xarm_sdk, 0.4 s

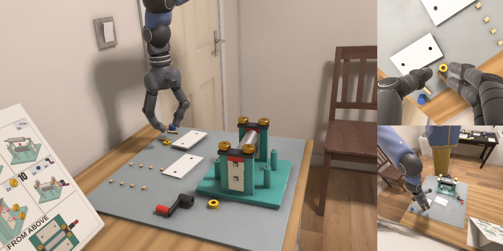R 900 -249 84, -1 1 -100, 91 42 0, 26, tips 0 -25 177, 15 23 178, -15 23 178. Camera 778 612 429, 7 -92 -38, -100 -4 -8
arm.set_servo_cartesian([900.3, -249.0, 83.7, -179.7, -0.5, 114.8])
arm.set_gripper_position(145)
arm.move_thumb(0.0, -25.1, 176.8)
arm.move_index(15.2, 23.4, 177.5)
arm.move_middle(-15.2, 23.1, 177.6)

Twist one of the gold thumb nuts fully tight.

arm.set_servo_cartesian([910.5, -255.0, 57.9, -179.8, 0.1, 114.2])
arm.set_gripper_position(147)
arm.move_thumb(0.0, -25.1, 176.4)
arm.move_index(15.2, 23.8, 177.6)
arm.move_middle(-15.2, 23.4, 177.6)
